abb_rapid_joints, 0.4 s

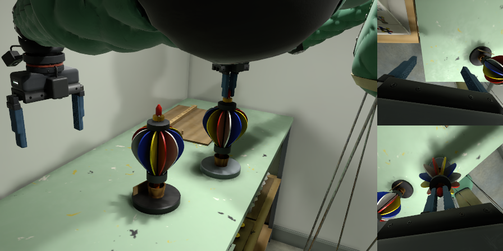R joints 58 27 -81 124 62 -100 113, 521 44 277, 0 0 -100, -36 -93 0, 15. L joints -3 80 -9 112 76 -83 23, 579 620 291, 0 0 -100, 0 -100 0, 110. Torso joints 926. Base. Camera 14 947 547, 55 -76 -35, -80 -60 6
T_ROB_R: MoveAbsJ [58.3,27.0,-81.2,123.9,62.3,-100.0,113.2], vmax, fine, tool0;
T_ROB_R: g_MoveTo 15.0;
T_ROB_L: MoveAbsJ [-3.0,80.3,-8.8,111.5,76.5,-82.5,22.7], vmax, fine, tool0;
T_ROB_L: g_MoveTo 110.0;
Set_torso [926.4];
Set_base [0.0,0.0,0.0];

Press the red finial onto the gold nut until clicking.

T_ROB_R: g_MoveTo 30.0;
T_ROB_L: MoveAbsJ [-3.0,80.3,-8.8,111.6,76.5,-82.6,22.7], vmax, fine, tool0;
